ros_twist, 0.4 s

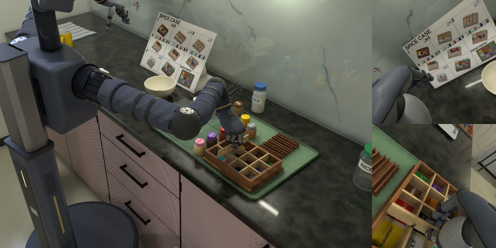R 378 -552 76, -1 3 -100, -21 -98 -3, 0, tips 15 39 124, 24 54 126, 7 55 125, -10 43 56, -22 41 51. L 479 149 334, 0 0 -100, -100 0 0, 96, tips 15 12 123, 21 -106 124, 4 -106 125, -13 -107 122, -28 -104 102. Base. Camera -621 -1148 960, 63 52 -57, 64 -77 0

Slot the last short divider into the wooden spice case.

right_twist: {linear: {x: 0.001, y: 0.008, z: -0.009}, angular: {x: -0.14, y: 0.01, z: 0.00}}
right_gripper: {position: 0.000}
right_thumb: {thumb_x: 0.000, thumb_y: 0.000, thumb_z: 0.000}
right_index: {index_x: 0.000, index_y: 0.000, index_z: 0.000}
right_middle: {middle_x: 0.000, middle_y: 0.000, middle_z: 0.000}
right_ring: {ring_x: 0.000, ring_y: 0.000, ring_z: 0.000}
right_little: {little_x: 0.000, little_y: 0.000, little_z: 0.000}
left_twist: {linear: {x: 0.000, y: 0.000, z: 0.000}, angular: {x: 0.00, y: 0.00, z: 0.00}}
left_gripper: {position: 0.096}
left_thumb: {thumb_x: 0.000, thumb_y: 0.000, thumb_z: 0.000}
left_index: {index_x: 0.000, index_y: 0.000, index_z: 0.000}
left_middle: {middle_x: 0.000, middle_y: 0.000, middle_z: 0.000}
left_ring: {ring_x: 0.000, ring_y: 0.000, ring_z: 0.000}
left_little: {little_x: 0.000, little_y: 0.000, little_z: 0.000}
cmd_vel: {linear: {x: 0.000, y: 0.000}, angular: {z: 0.000}}
